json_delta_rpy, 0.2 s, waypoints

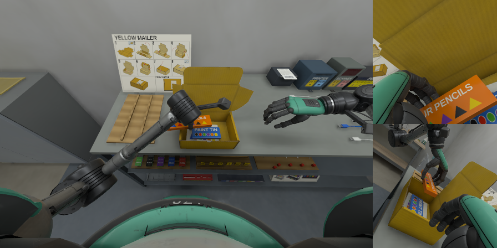R 381 -326 986, 6 42 -91, 15 89 42, 37, tips 15 21 125, 21 73 126, 4 73 125, -12 73 121, -27 75 109. L 408 -13 967, 3 -8 -100, -99 -12 -2, 45, tips 15 -15 124, 21 -75 126, 4 -76 125, -13 -75 121, -28 -72 109. Base. Head 0 50. Camera 102 -1 1360, 59 0 -80, 0 -100 0

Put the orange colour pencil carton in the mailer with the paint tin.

{"right": {"position": {"x": -0.3, "y": 0.3, "z": 0.3}, "thumb": {"thumb_x": -0.1, "thumb_y": -0.5, "thumb_z": 0.0}, "index": {"index_x": 0.2, "index_y": -0.3, "index_z": -0.4}, "ring": {"ring_x": 0.0, "ring_y": 0.7, "ring_z": 0.1}, "little": {"little_x": -0.1, "little_y": 0.1, "little_z": 0.0}}, "left": {"position": {"x": 0.1, "y": -63.6, "z": 0.0}, "rotation": {"roll": -1.0, "pitch": 0.6, "yaw": -5.8}, "grip": 0.31, "thumb": {"thumb_x": -0.6, "thumb_y": -13.3, "thumb_z": -2.0}, "index": {"index_x": -0.2, "index_y": 8.2, "index_z": -1.2}, "middle": {"middle_x": 0.2, "middle_y": 3.9, "middle_z": -0.9}, "ring": {"ring_x": 0.1, "ring_y": 2.6, "ring_z": -0.6}, "little": {"little_x": 0.2, "little_y": -0.7, "little_z": 0.0}}, "base": {"forward": 0.0, "left": 0.1, "turn_left": 0.0}, "head": {"pan": 0.1, "tilt": -0.1}}
